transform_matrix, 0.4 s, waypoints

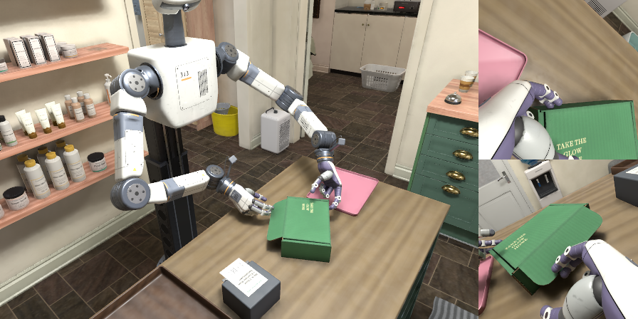R 444 8 50, 49 70 -52, 82 -57 0, 48, tips 15 14 124, 24 77 126, 6 78 125, -10 40 66, -21 39 60. L 612 109 94, 3 -91 -42, -67 -33 67, 77, tips 15 -2 124, 24 -92 125, 8 -96 125, -10 -40 66, -21 -39 60. Base. Camera 1027 -797 820, -57 65 -50, 76 64 -4
right matrix: 0.296 0.818 0.493 0.444 0.423 -0.575 0.700 0.008 0.856 0.001 -0.516 0.050; gripper: 0.048; thumb: 0.015 0.014 0.124; index: 0.024 0.077 0.126; middle: 0.006 0.078 0.125; ring: -0.010 0.040 0.066; little: -0.021 0.039 0.060
left matrix: 0.743 -0.668 0.032 0.612 -0.260 -0.333 -0.906 0.109 0.616 0.666 -0.421 0.094; gripper: 0.077; thumb: 0.015 -0.002 0.124; index: 0.024 -0.092 0.125; middle: 0.008 -0.096 0.125; ring: -0.010 -0.040 0.066; little: -0.021 -0.039 0.060
base: 0.000 0.000 0.000

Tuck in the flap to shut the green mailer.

right matrix: 0.197 0.817 0.542 0.469 0.281 -0.577 0.767 0.020 0.939 0.002 -0.343 0.078; gripper: 0.051; index: 0.024 0.081 0.126; middle: 0.006 0.080 0.125
left matrix: 0.747 -0.665 0.027 0.610 -0.261 -0.330 -0.907 0.108 0.612 0.670 -0.420 0.092; gripper: 0.064; middle: 0.005 -0.088 0.126; little: -0.022 -0.039 0.059
